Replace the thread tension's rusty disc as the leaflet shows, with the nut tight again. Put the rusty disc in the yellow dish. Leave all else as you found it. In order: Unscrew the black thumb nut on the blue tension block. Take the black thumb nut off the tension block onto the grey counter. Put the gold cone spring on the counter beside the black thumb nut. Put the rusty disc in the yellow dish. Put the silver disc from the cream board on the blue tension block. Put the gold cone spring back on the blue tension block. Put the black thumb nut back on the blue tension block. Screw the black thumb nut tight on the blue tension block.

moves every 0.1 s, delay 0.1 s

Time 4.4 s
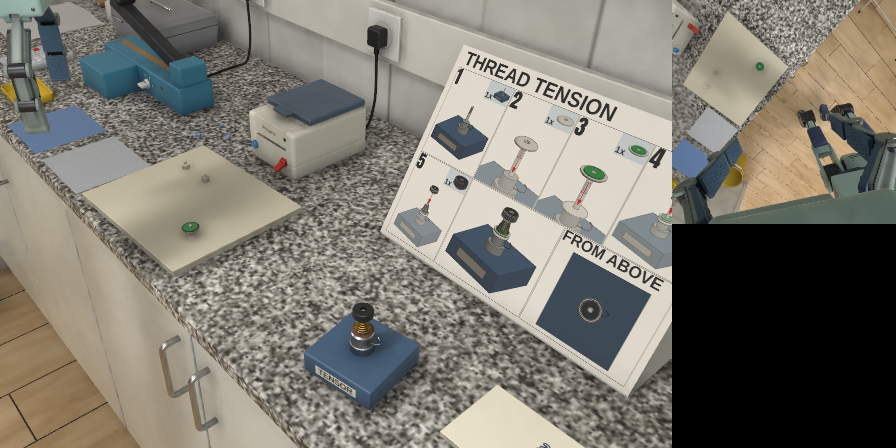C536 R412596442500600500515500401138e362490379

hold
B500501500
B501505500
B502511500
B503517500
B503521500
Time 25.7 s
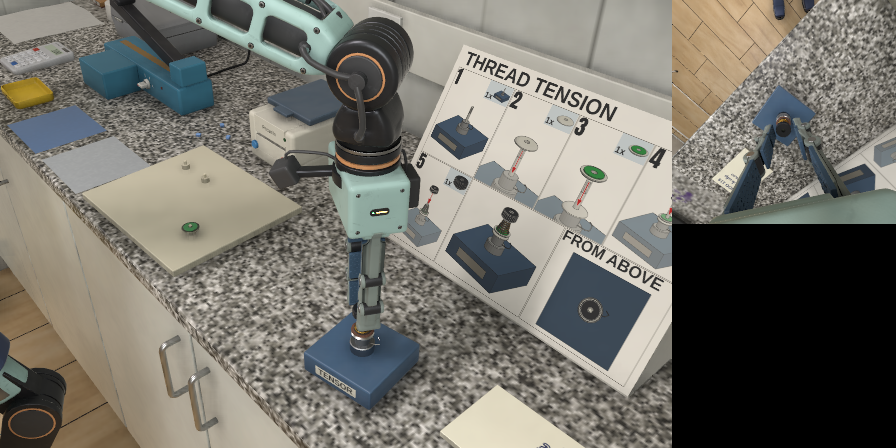C536 R507634393500600500476500597028e425543416

R500499501500455500500
R500499501500448500500
R500499501500445500500
R500499501501445500500
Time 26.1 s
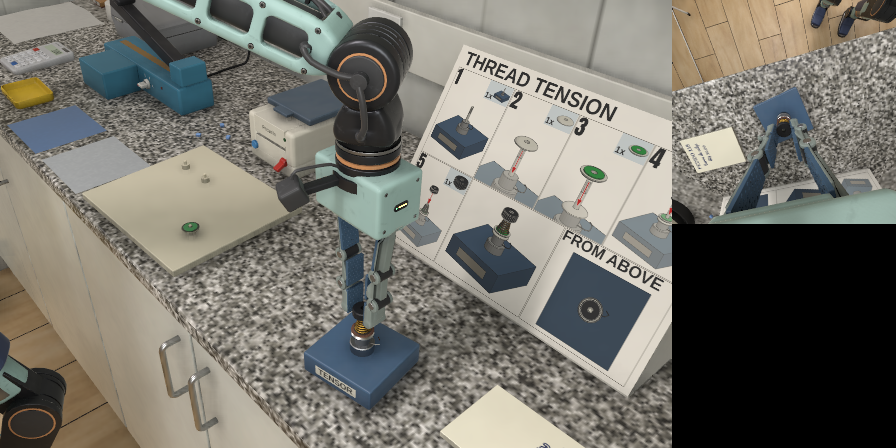C536 R507634393500600500427500568023e425542414

R500499501501446500500
R500499501501447500500
R500499501501446500500e498500487
R500499501500445500500
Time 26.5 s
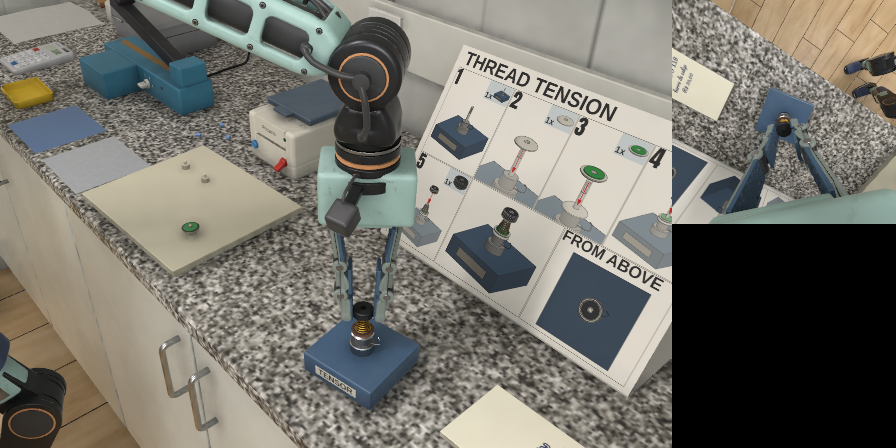C536 R507634392500600500400500494023e424541410

R500499501501446500500
R500499501501446501500
R500499502500446500500
R500499502500446500500
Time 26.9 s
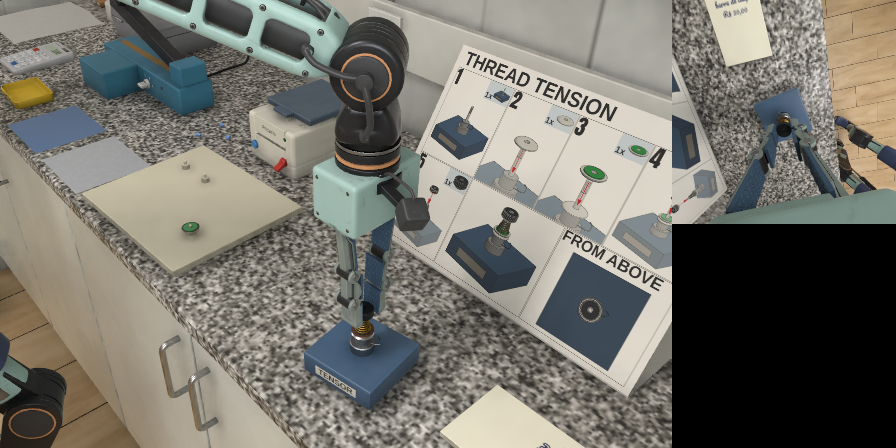C536 R507634392500600500435500424023e423541405

R501499502501446500500
R501499502501446501500
R501499502501445500500
R500499502501446500500
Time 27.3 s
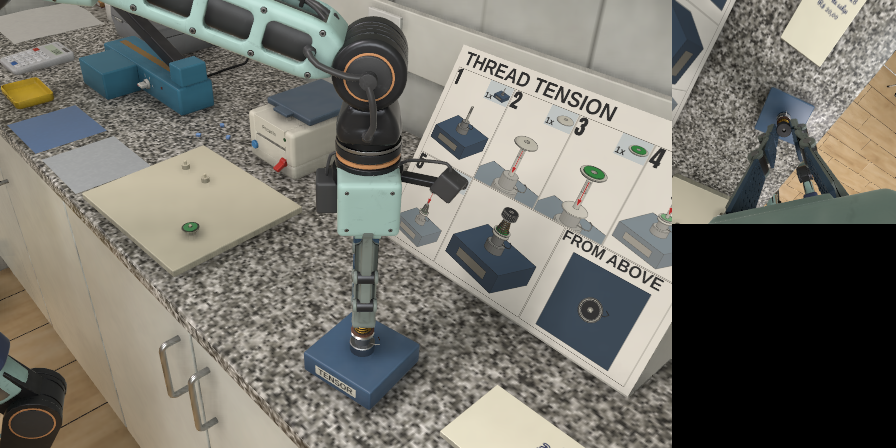C536 R507634392500600500511500401023e423542402

R501499502501445500500
R501499502501446500500
R501499502501447500500
R501499502501446500500
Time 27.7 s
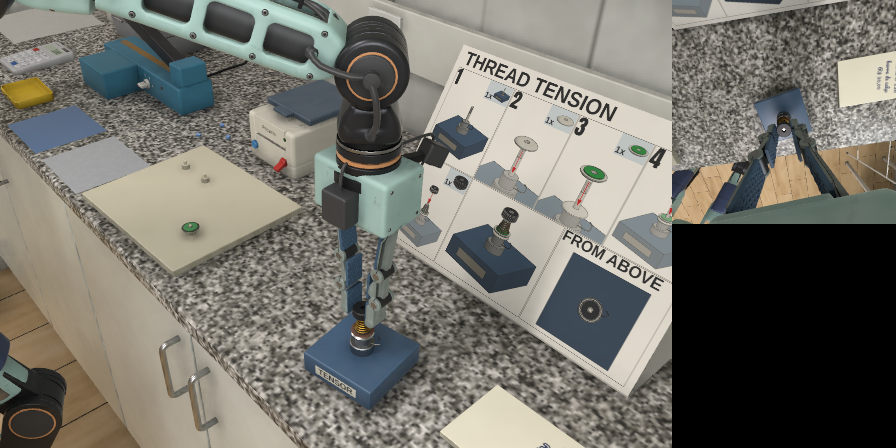C536 R507634392500600499579499439023e422543399

R501499503501446500500
R501499503501445500500
R501499503501447500500
R501499503501446501500
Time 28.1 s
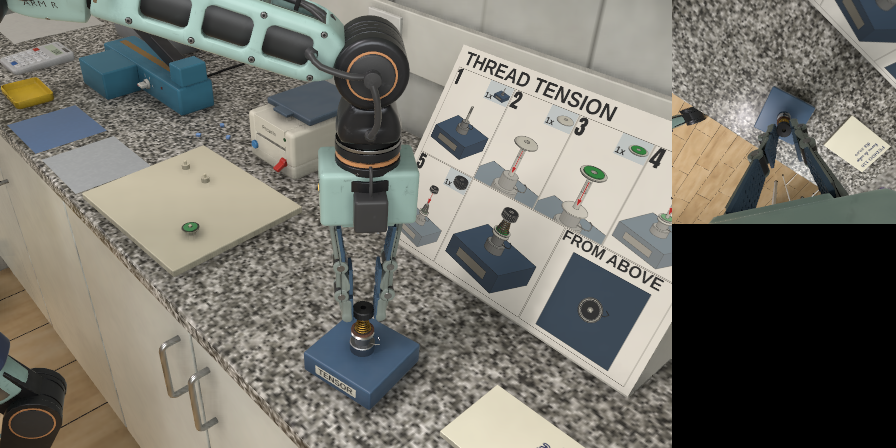C536 R507634392500600499599500515023e422543396

R501499503501446501500
R501499503501445500500e499506489
R501499503501450500500
R501499503501469500500
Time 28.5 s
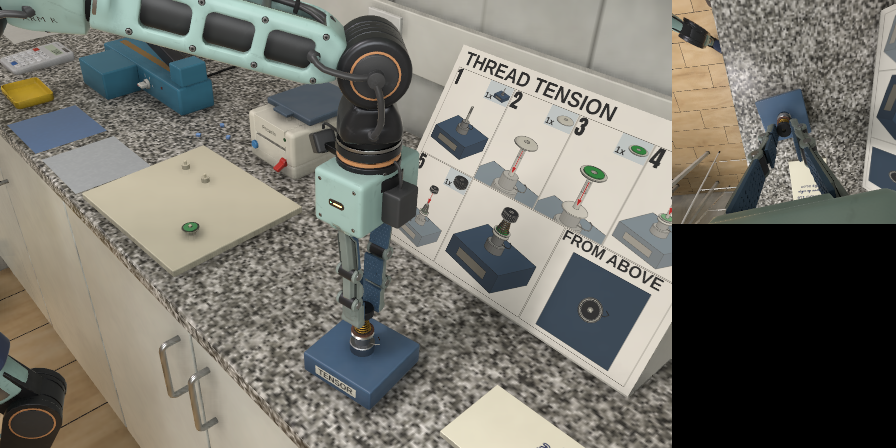C536 R507633392500600499557501582023e421545392

R501499503501489500500
hold
hold
R500500500500500500500
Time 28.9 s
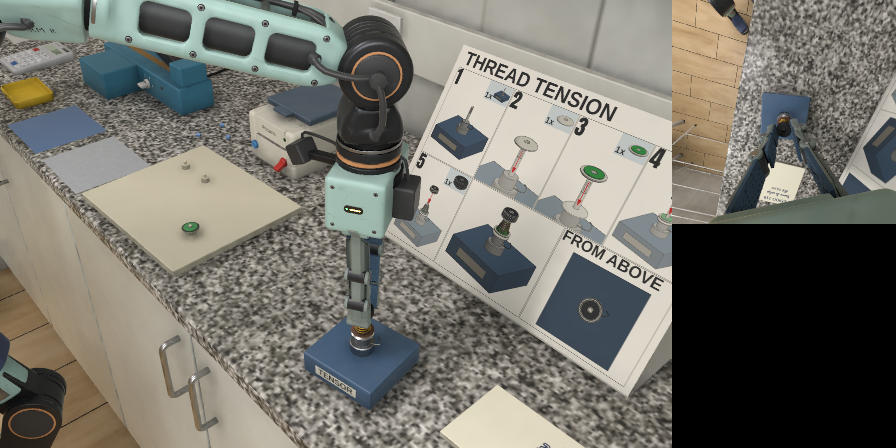C536 R507634392500600499532501595023e421546391

hold
hold
hold
R500499502501506500514
R501499503501513500512
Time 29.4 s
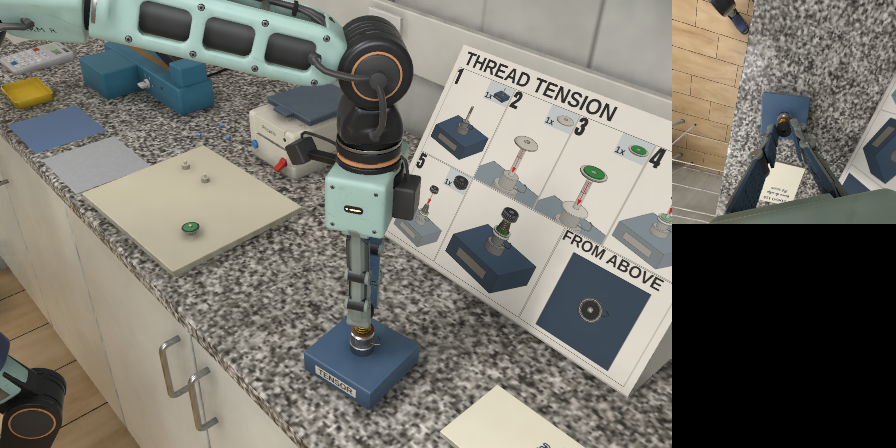C536 R507634392500600499531501595023e421546391

R501499502500529500500
R500500500500545500500
R499500500500553500500
R499500499500554500500
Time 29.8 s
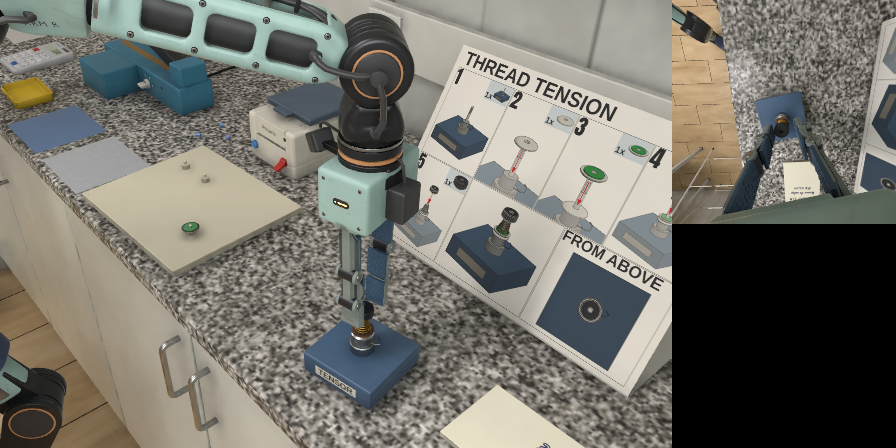C536 R508633393500600500567500574035e421546393

R500500500499554500500
R500501500499555500500
R500500500500555500500
R500500500500553500500
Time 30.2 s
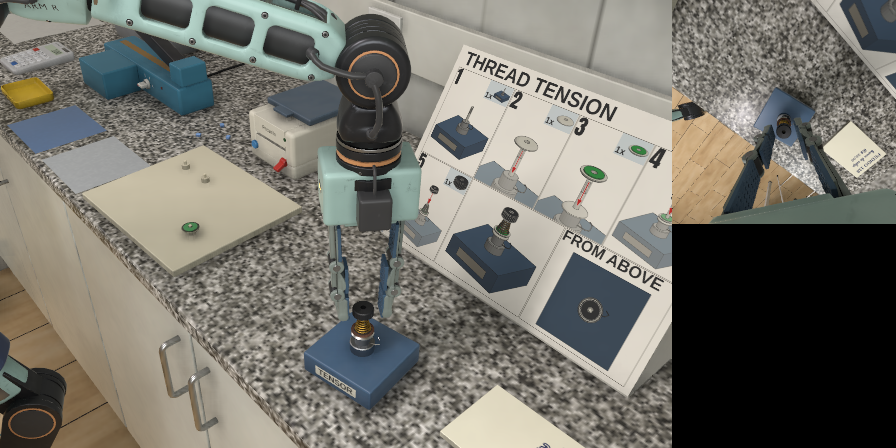C536 R508633393500600500600500501035e422543396

R500500499500553500500
R500500500500553500500
R500500499500554500500
R500500500500554500500e501499505
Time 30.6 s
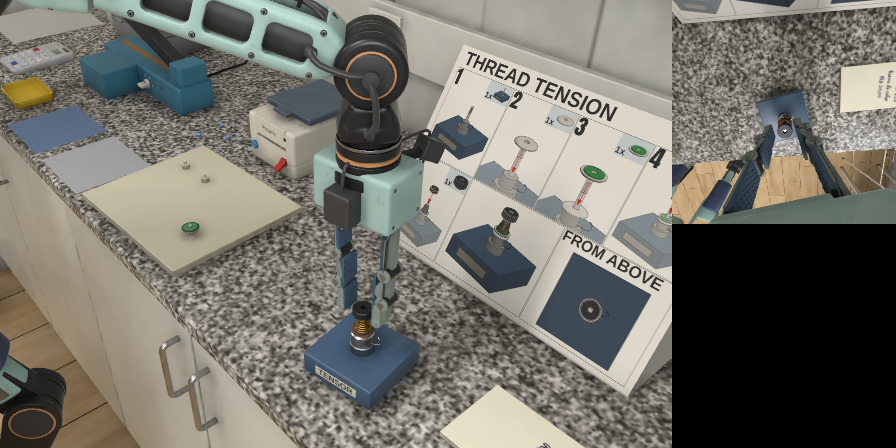C536 R508633393500600500571500429035e422542399

R500500500500554500500
R499500499500554500500
R500499500500554500500
R500499500500554501500
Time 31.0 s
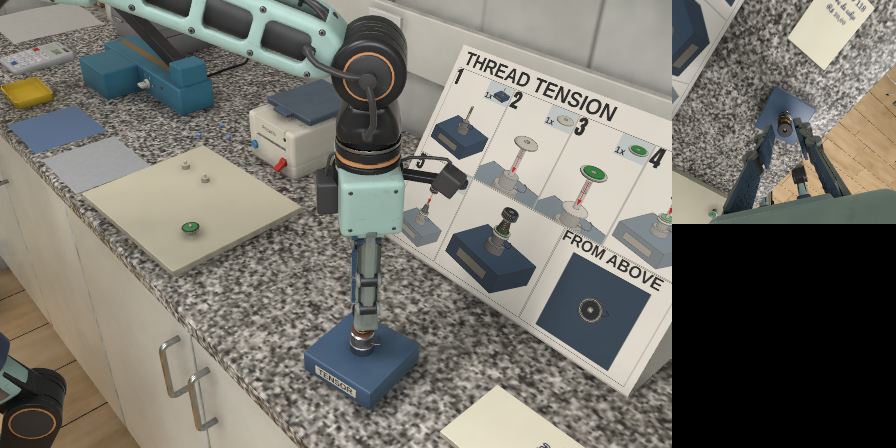C536 R507633393501600500498500400035e422541402

R500500500500553501500
R500501500500553500500
R500500500499554500500
R500500500499553500500
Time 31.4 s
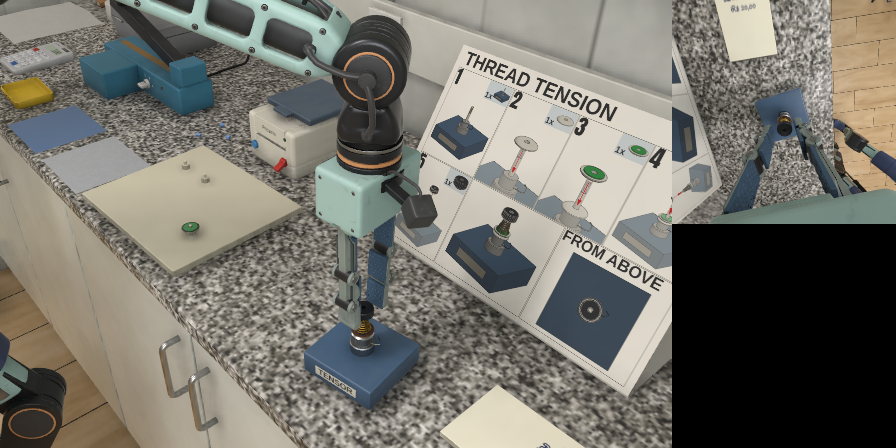C536 R508633393500600500426500433035e423542406

R500500500500554500500
R500500499500554500500
R500500500500554500500
R500500500499554500500
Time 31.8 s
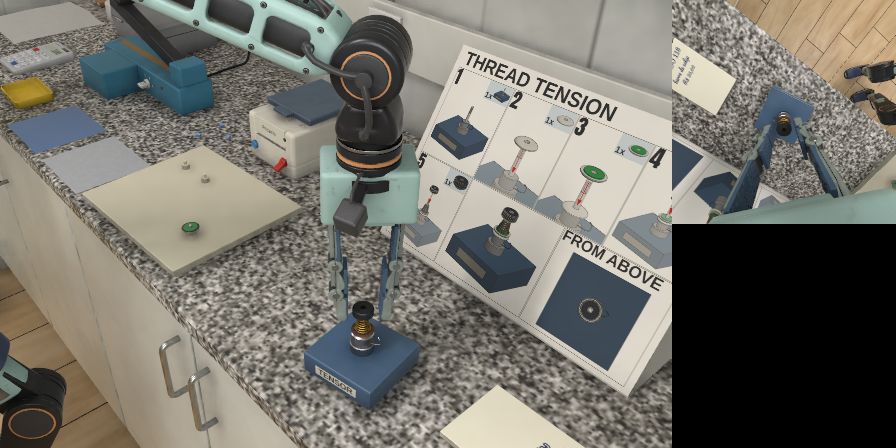C536 R508633393500600500400500507035e424542410

R500500500499554500500
R500500500500553500500
R500500499500554500500
R500500499499551500500
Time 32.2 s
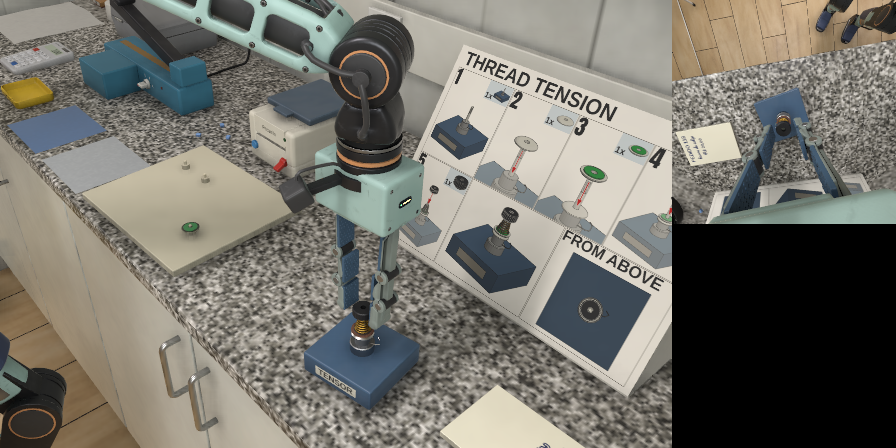C536 R508633393500600500435500576035e425542414

R500500500499532500500
R500501501500512500500
hold
hold
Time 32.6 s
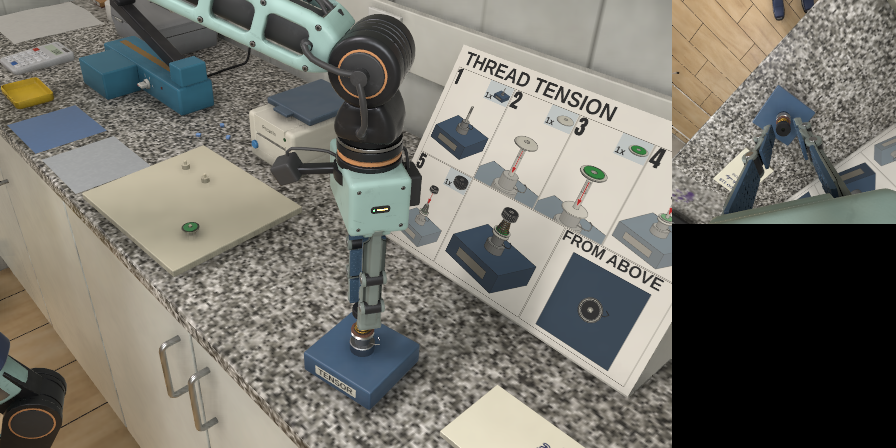C536 R508633393500600500479500598035e425543416

R500500500500495500480
R500500500500487500500
R500499499500471500500
R500499500500455500500e497496490
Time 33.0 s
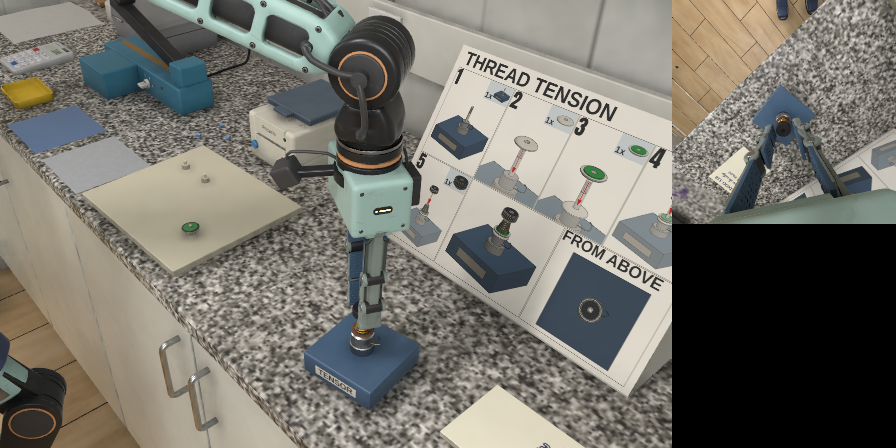C536 R508633393500600500465500594023e425543415

R500499501500448500500
R500500501501446500500
R500500500501445500500
R500500500501446500500
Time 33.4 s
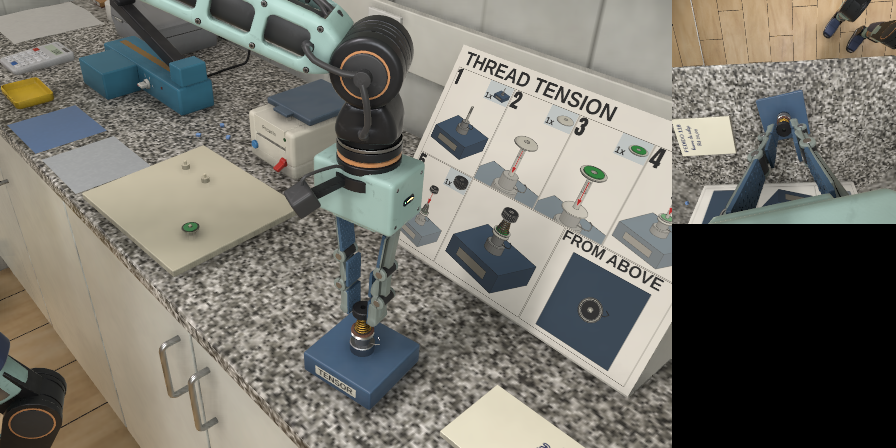C536 R508633393500600500414500552023e424542412

R500500501501446500500
R500500501501447500500
R500500501501446500500
R500500501501446500500
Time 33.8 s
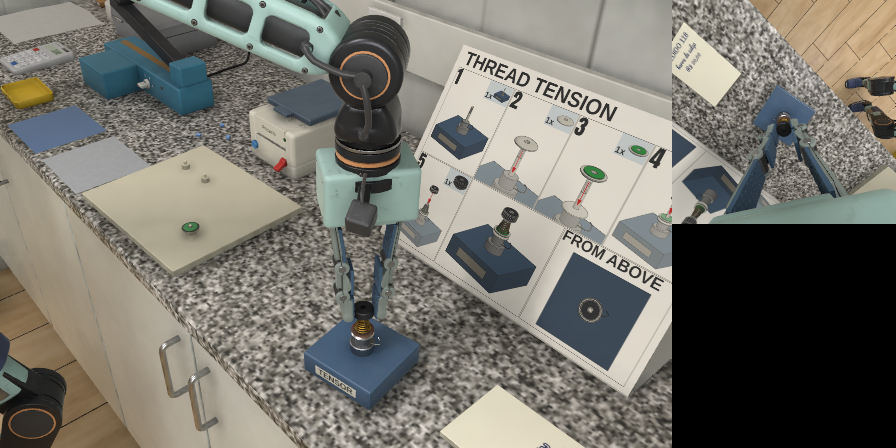C536 R507633393500600500404500474023e424541408

R501500501501446500500
R501500501501446500500
R501500501500446500500
R501500502500447500500
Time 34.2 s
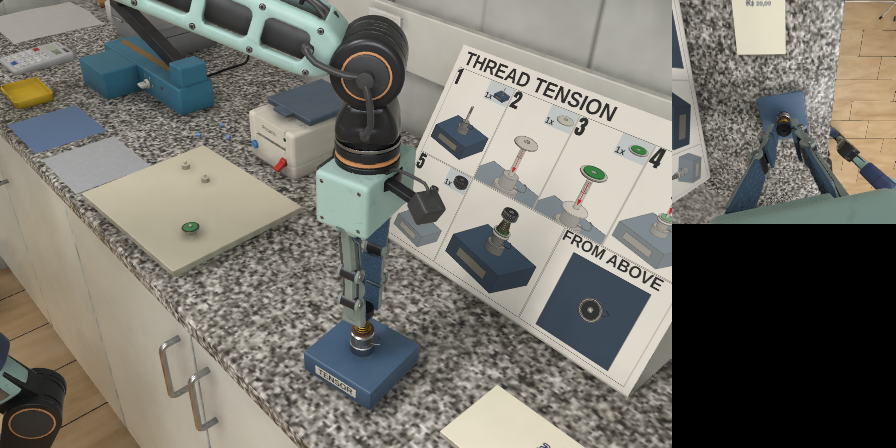C536 R507633392500600500453500412023e423541404

R501500502501445500500
R501500502501446500500
R501500502501446500500
R501500502501446500500
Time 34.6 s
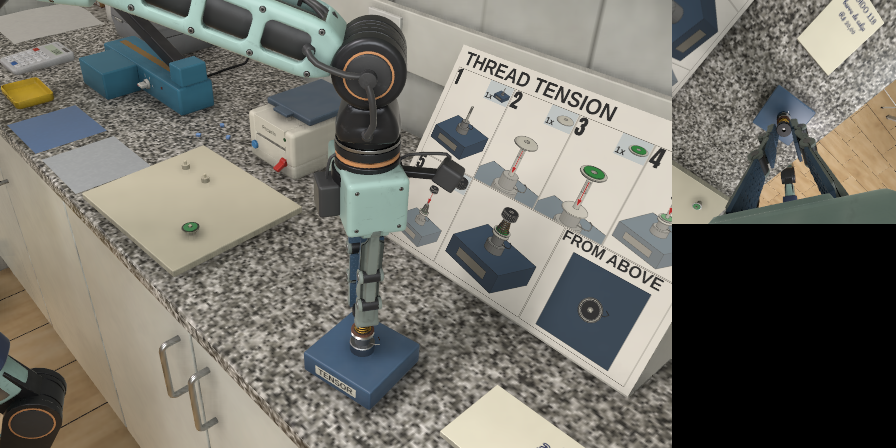C536 R507633392500600499531499405023e422542401

R501500503501445500500
R501500503501446500500
R501500503501446500500
R501500503501445500500
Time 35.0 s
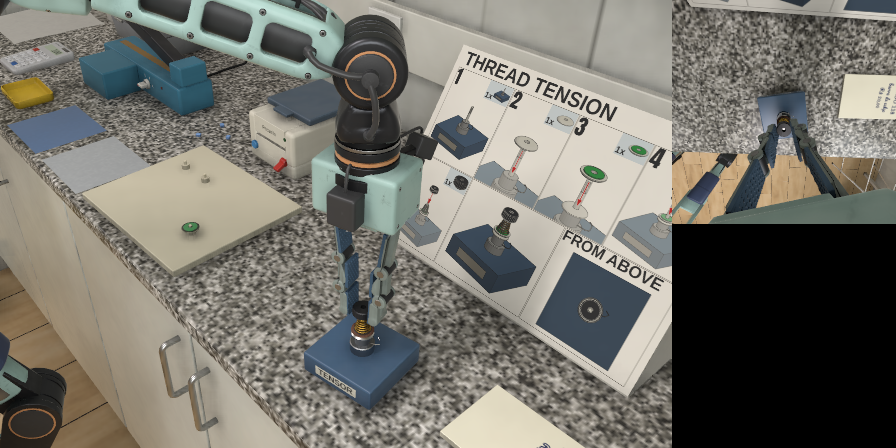C536 R507633392501600499594499466023e422543397

R501500503501447501500
R501500503501446500500
R501500503501447500500
R501500503501446500500
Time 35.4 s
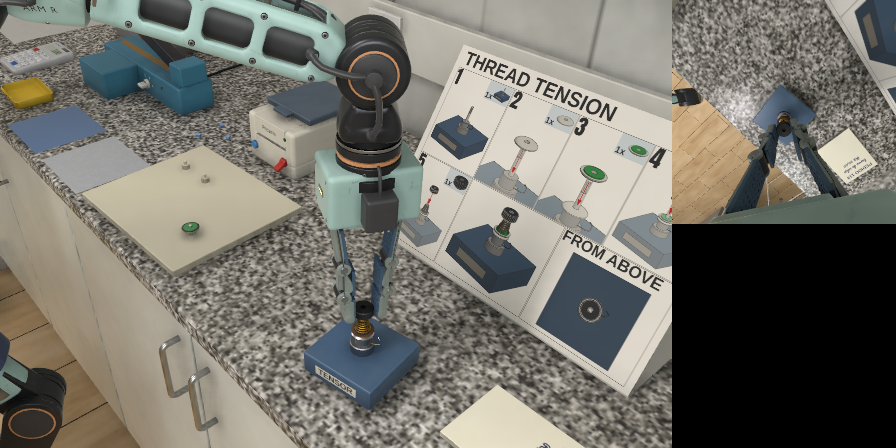C536 R507633392500600499594500535023e421544395

R501500503501447500500e499506490
R501500503501449500500
R501500503501469500500
R500500503501488500500
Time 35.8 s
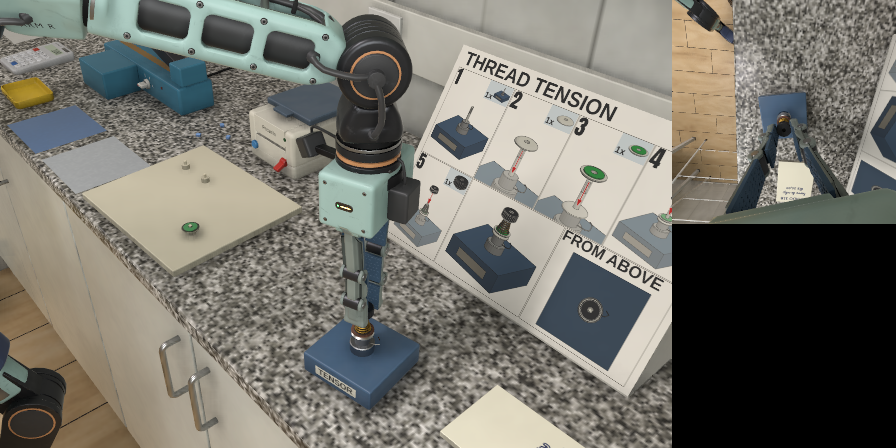C536 R507633392500600500542500591023e421546391

hold
hold
R500500500500500500500
hold
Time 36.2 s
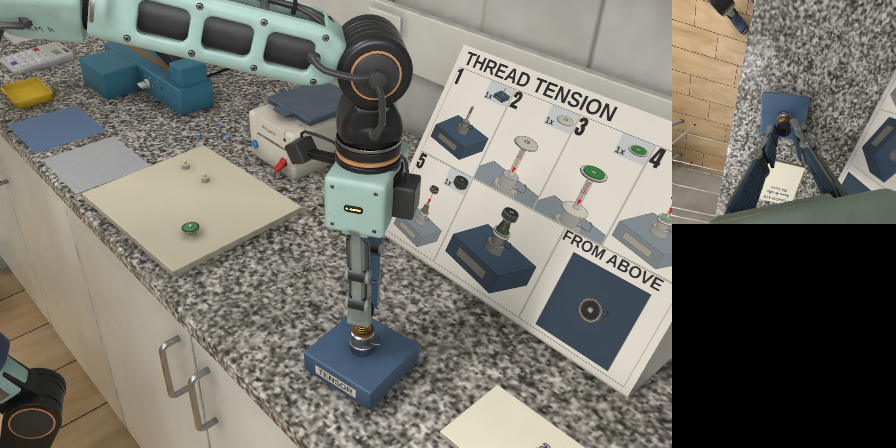C536 R507633392500600500531500595023e421546391

hold
hold
R500500502500506500514
R500500503500514500512
R500500503500530500500
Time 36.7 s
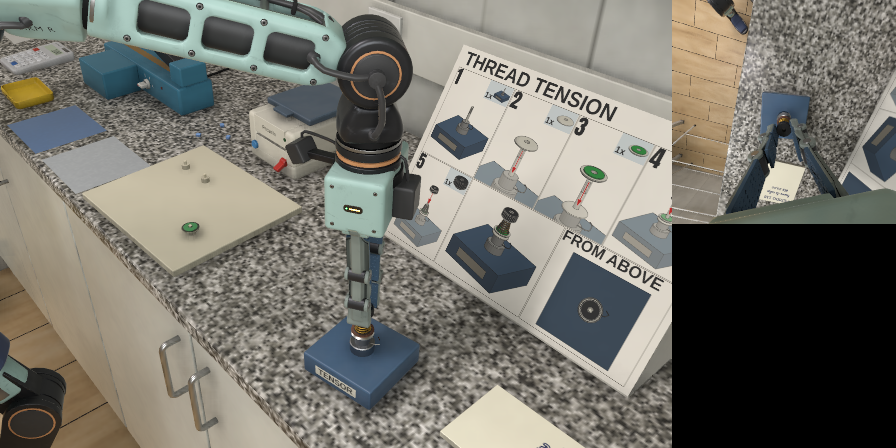C536 R507633392500600500534500594023e421546391

R500500501500545500500
R500500500500553500500
R500500499500554500500
R500500500500553500500
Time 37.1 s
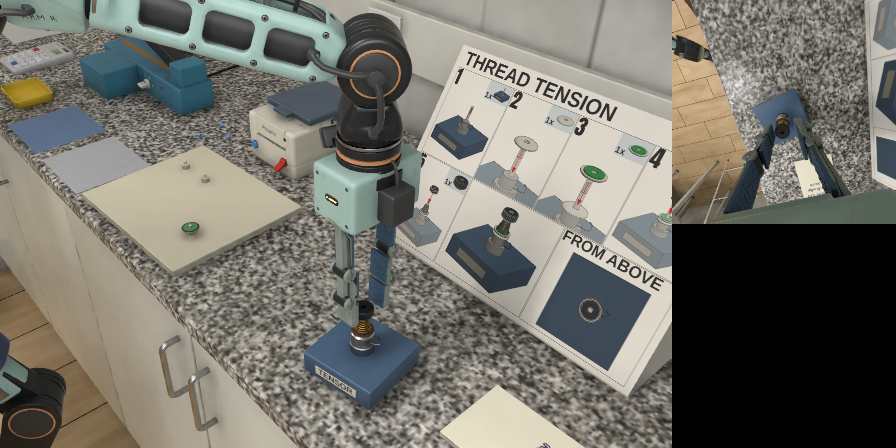C536 R507633393500600500587500550035e422544394

R500500500500553500500
R500500499500555500500
R500500499500554500500
R500500500500554500500
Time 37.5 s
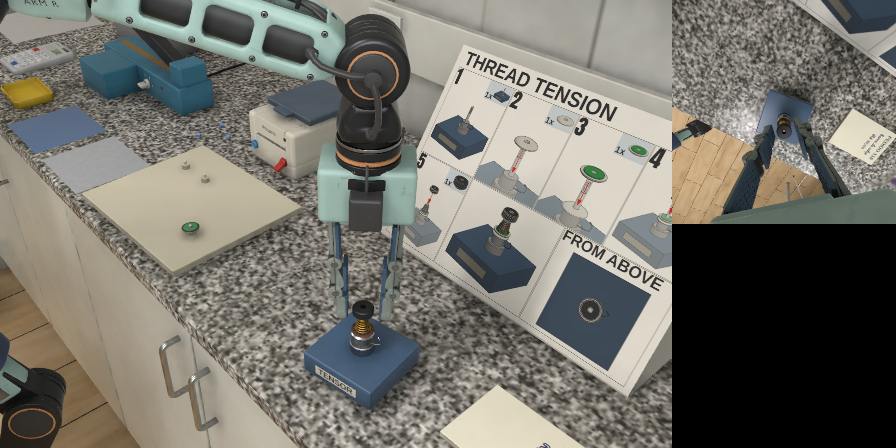C536 R508633393500600500598500482035e422543397

R500500500500553500500
R500500500500554501500e500500505
R499500500500554501500
R500501500500554500500
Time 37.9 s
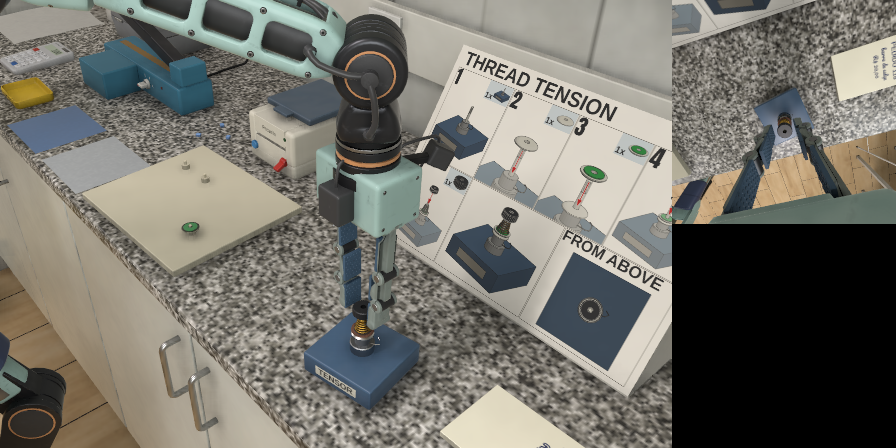C536 R508633393500600500555500417035e422542400

R500500500499554500500
R500499500500553500500
R500500500500553500500
R500500499500554500500
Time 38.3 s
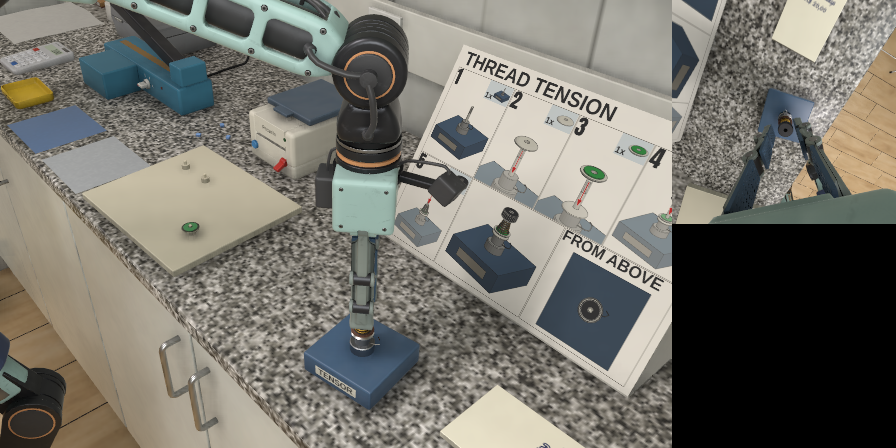C536 R508633393500600500478500402035e423541403

R500500500500553500500
R500500500500553500500
R500500500500554500500
R500500499500555500500
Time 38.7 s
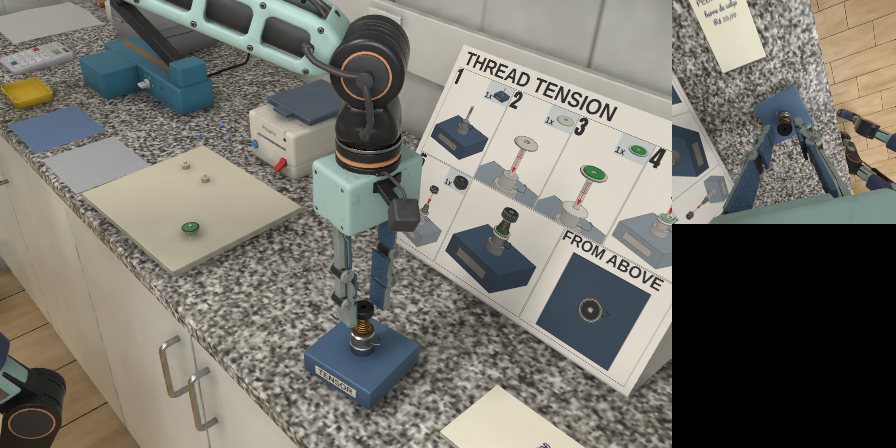C536 R508633393500600500415501448035e423541407

R500500500500554500500
R500500500499554500500
R500500500499554501500
R500500500500554500500
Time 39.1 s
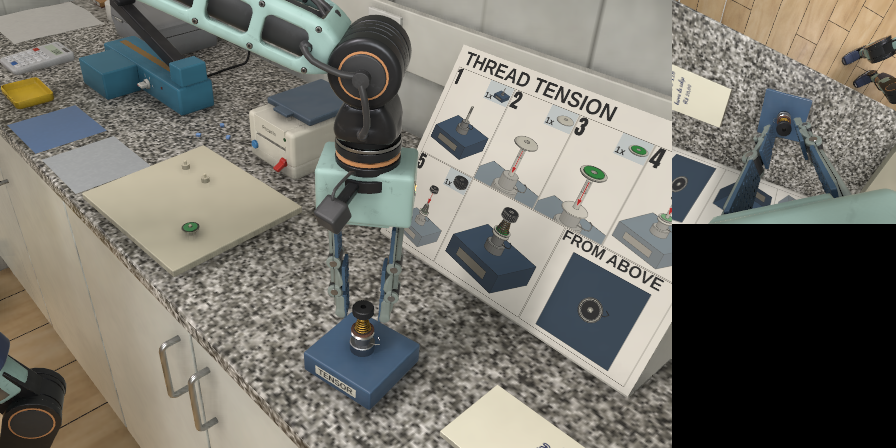C536 R508633393501600500404500527035e424541411

R500500499500554500500
R500500499500554500500
R500500500500550500500
R500501500500532500500
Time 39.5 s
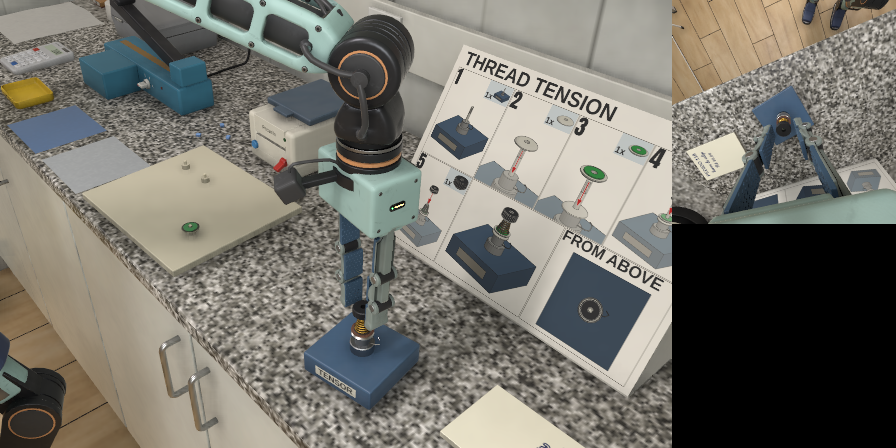C536 R508633393500600500452500588035e425542415

R500500500500512500500
hold
hold
R500500500499494500480
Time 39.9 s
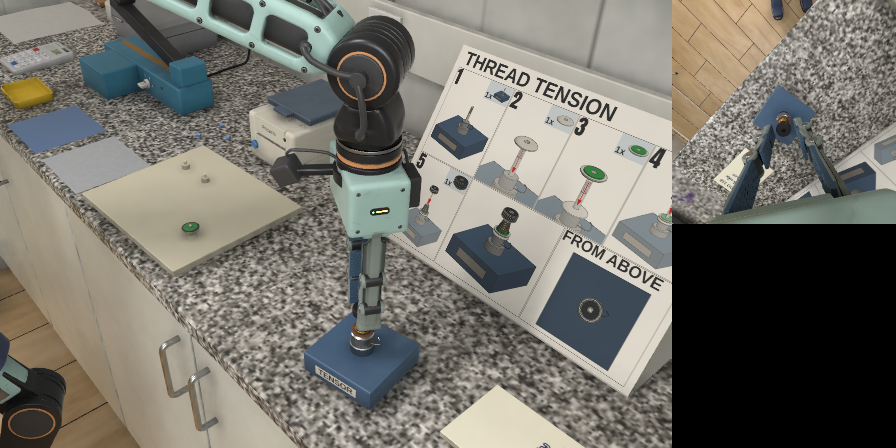C536 R508633393500600501479500598035e425543416

R500500500500487500500
R500500501500471500500
R500500500500455500500e498497490
R500500501500448500500
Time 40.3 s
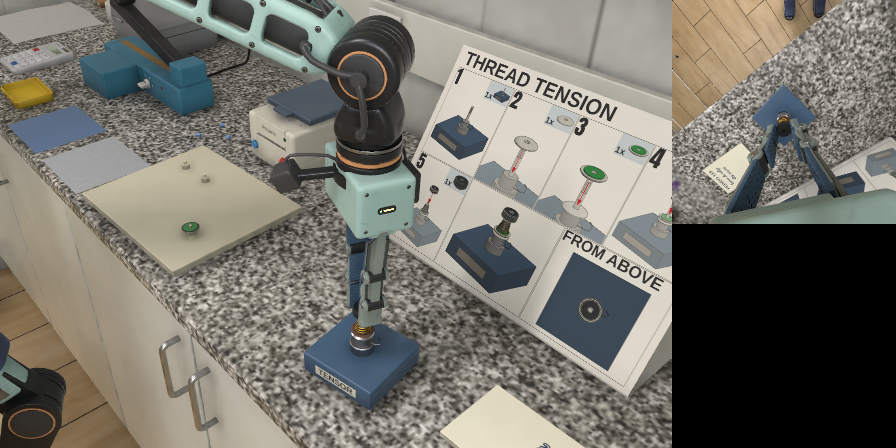C536 R508633393500600500458500591023e425542415

R500500500501447500500
R500500500501447500500
R500500500500447500500
R500500501500447500500
